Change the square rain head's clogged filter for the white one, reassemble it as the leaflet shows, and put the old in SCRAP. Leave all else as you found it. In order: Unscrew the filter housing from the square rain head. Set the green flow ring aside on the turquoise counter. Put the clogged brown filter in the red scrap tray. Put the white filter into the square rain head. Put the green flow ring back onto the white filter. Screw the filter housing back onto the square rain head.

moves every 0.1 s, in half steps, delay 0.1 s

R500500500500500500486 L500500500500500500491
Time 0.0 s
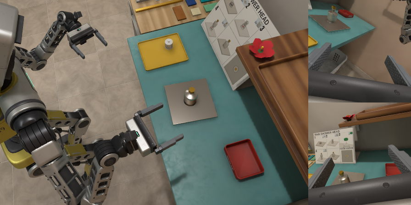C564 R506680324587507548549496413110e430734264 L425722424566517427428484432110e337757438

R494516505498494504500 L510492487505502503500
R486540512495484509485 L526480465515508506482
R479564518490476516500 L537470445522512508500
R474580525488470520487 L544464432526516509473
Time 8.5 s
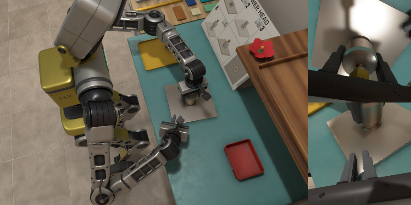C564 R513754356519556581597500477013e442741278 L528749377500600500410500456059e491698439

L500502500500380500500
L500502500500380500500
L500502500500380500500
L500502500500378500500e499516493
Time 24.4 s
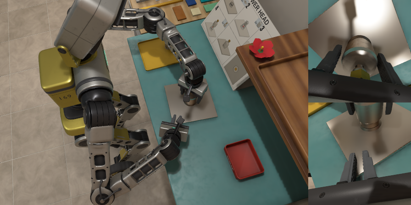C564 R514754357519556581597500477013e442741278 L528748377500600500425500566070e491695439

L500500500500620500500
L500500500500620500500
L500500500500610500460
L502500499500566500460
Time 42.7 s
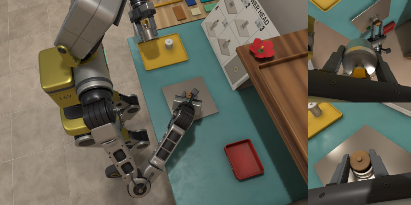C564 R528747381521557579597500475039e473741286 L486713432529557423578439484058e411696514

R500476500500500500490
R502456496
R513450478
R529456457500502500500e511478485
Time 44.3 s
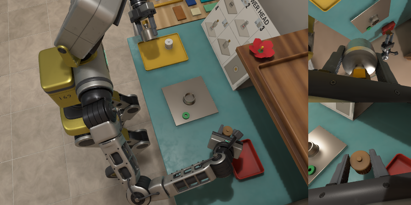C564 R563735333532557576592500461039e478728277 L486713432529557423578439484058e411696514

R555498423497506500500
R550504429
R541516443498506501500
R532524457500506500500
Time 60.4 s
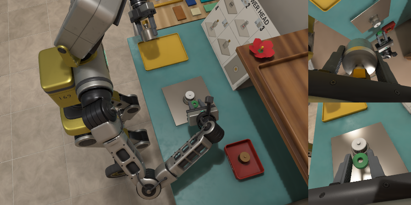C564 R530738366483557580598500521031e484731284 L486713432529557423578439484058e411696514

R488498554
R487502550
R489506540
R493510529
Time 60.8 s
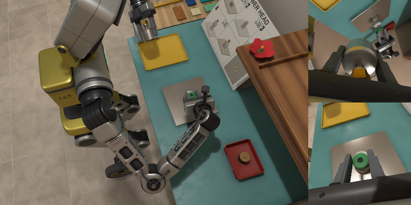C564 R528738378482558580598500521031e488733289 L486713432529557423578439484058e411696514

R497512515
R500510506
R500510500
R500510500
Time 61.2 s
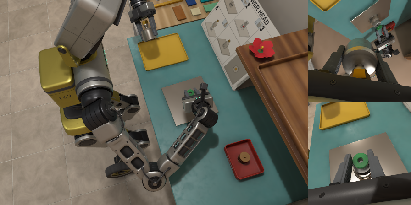C564 R527740381483557580598500521031e488735291 L486713432529557423578439484058e411696514

R500512500
R499512498
hold
hold
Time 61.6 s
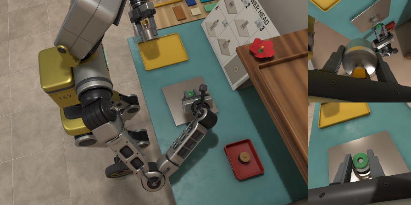C564 R527742380482557580598500521031e487736291 L486713432529557423578439484058e411696514

hold
R500500500500500500519
hold
hold
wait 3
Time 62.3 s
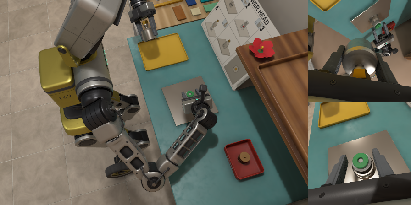C564 R527742380482557580598500521050e487736290 L486713432529557423578439484058e411696514

R498490494500500500492 L507504486504502502500
R494474484 L520512465517502504500
R486478462500502500492e478492471 L536520444526504507500
R476504437503502500500 L547524429535504507500
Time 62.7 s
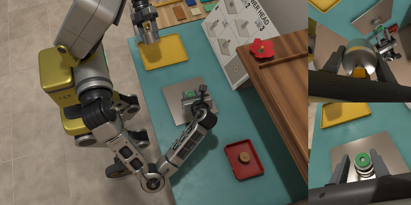C564 R526739378483557580598500521033e487735289 L488715427526563427579442478058e418700513

R467528420504502502491 L551528424539504509500
R465540415 L551528421539502509500
R463544416503500500492 L551530421540504511500
R465544417503502500500 L551530421540504511500
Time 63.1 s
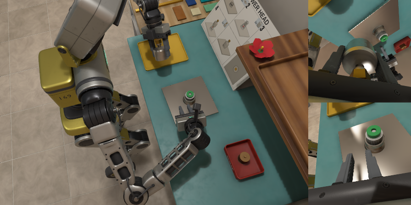C564 R519745361484556581598500519016e473732277 L499721411519583447581457461058e455704502

R471536438501506502500 L551528421539504509500
R482520476500512500500 L550524419536504509500
R496500514500516500500 L550522419532504510500
R508482540500516500500 L550520419529504510500
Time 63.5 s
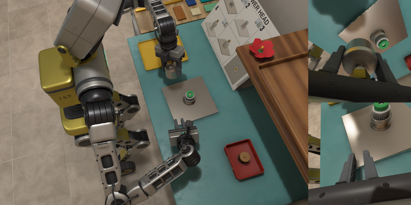C564 R514751351489555583599500513016e458729270 L510727393510595472582476449058e480697478

R510484536501512502497 L548516423525504508500
R503504510 L543514430522504508500
R498516494503502500500 L536518441521502506500
R498510494502502499500 L528522453521502506500
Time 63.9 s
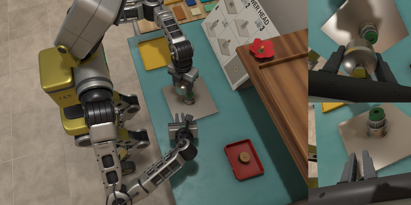C564 R515750356495554584600500506013e459730271 L520731378503600491582492444058e490690451

L520518470514504504500
R500500500 L508508488505502503500
L502502499
hold
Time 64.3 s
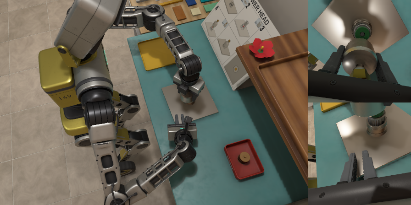C564 R515750356496554584600500505013e457730271 L523734372501600500582499442058e491689436

hold
R499512498 L516512523
R499522498 L530522542
R500524500 L524528535
R500516500 L506528510
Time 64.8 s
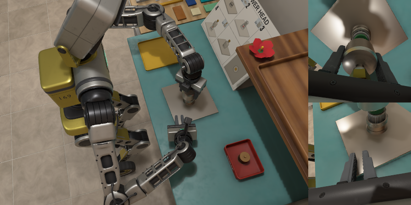C564 R515753356496554584600500505013e457731271 L526737377500600500582499442058e491690440

R499508498 L500532500
L500532500
L502528499
L499522498
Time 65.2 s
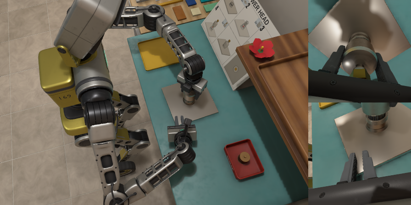C564 R515754356496553585600500505013e456732272 L527743378501600500582499442058e491693441

L500516500
L501510502
L502508499
L500508500
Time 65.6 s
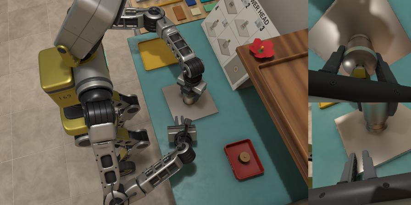C564 R515754356496553585600500505013e456732272 L527747378500600499582499442058e491695441

hold
hold
L499506498499550498500
L499506498499600498500
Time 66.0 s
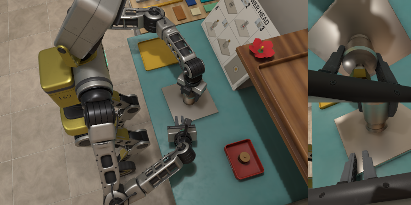C564 R515754356496553585600500505013e456732272 L527748378500600500580500439058e491695441

L499506498499620498500
L499506498499622498500
L499506498499622498500
L499506498499622498500
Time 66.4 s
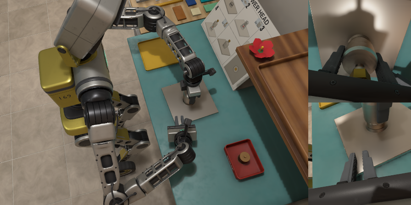C564 R515754356496553585600500505013e456732272 L527748378500600500505500400058e491694441

L499506498498622501500
L499506498498622501500
L499506498498622501500
L499506498498622501500
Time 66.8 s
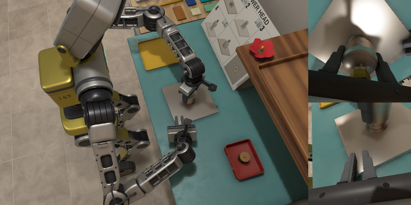C564 R515754356496553585600500505013e456732272 L527748378500600500426500433058e491693441

L499506498498622501500
L499506498501622502500
L499506498501622502500
L499506498501622502500
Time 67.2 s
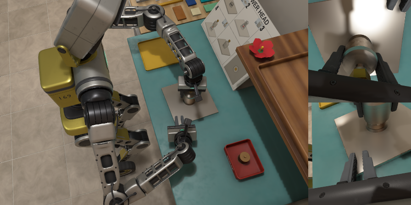C564 R515754356496553585600500505013e456732272 L527748378500600500401500516058e491693440

L499506498501622502500
L499506498501622502500
L499506498501622502500
L499506498501622502500
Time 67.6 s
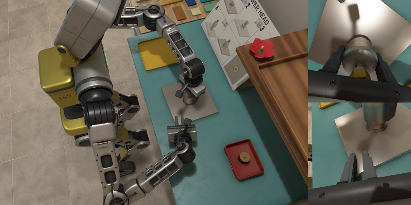C564 R515754356496553585600500505013e456732272 L527748378500600500450500587058e491692440

L499506498503622500500
L499506498503622500500
L499506498503622500500
L499506498503614500500
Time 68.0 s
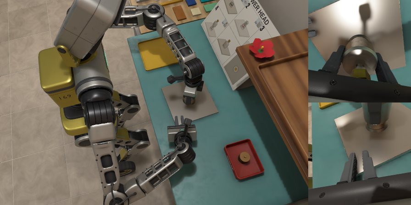C564 R515754356496553585600500505013e456732272 L527748378501600500536500593058e491692440

L499506498502572499500
L499506498502528499500
hold
hold
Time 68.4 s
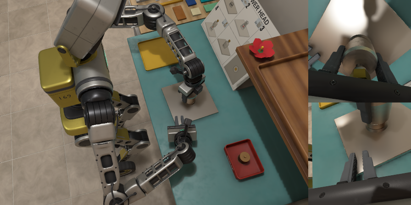C564 R515754356496553585600500505013e456732272 L527748378501600500572500570058e491691441

L500500500500500500500
hold
hold
hold
L500500500500500500512
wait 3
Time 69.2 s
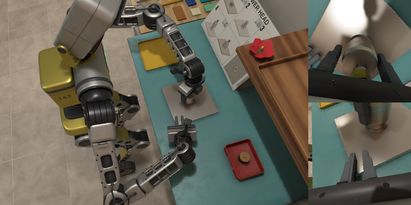C564 R515754356496553585600500505013e456732272 L527748378501600500572500570070e491691441

L502502499500498500500
L500504500502462499500
L497506500503414500500
L497504500501386502500
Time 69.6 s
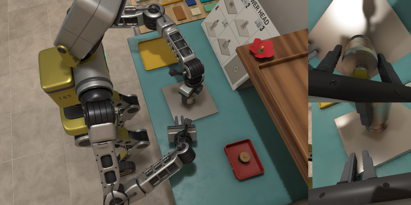C564 R515754356496553585600500505013e456732272 L527748378501600501557499582070e491691441

L500502500500380500500
L501502502500380500500
L500500500500380500500
L502500499500380500500
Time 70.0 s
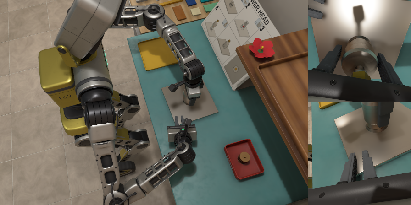C564 R515754356496553585600500505013e456732272 L527749378500600501472499596070e491691440

L502500499500380500500
L500500500500380500500
L500500500500380500500
L500500500499380498500
